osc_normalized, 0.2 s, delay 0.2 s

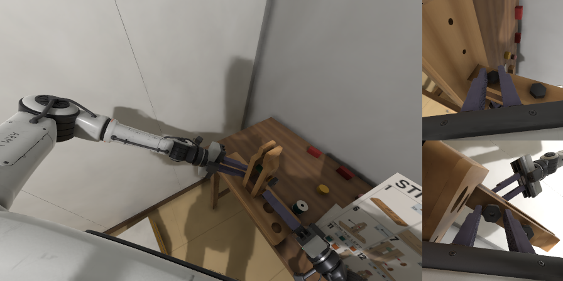R 381 -113 84, 69 72 -1, -31 30 90, 43. L 457 -27 83, 19 -88 -44, 35 -35 87, 22. Base. Head 15 47. Camera 147 21 562, 66 18 -73, 26 -97 0

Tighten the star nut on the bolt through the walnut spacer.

[-0.004, 0.000, -0.002, -0.313, -0.332, 0.000, 0.33, 0.000, 0.000, 0.000, 0.000, 0.000, 0.000, 1.00, 0.000, 0.000, 0.000, 0.000, 0.000]
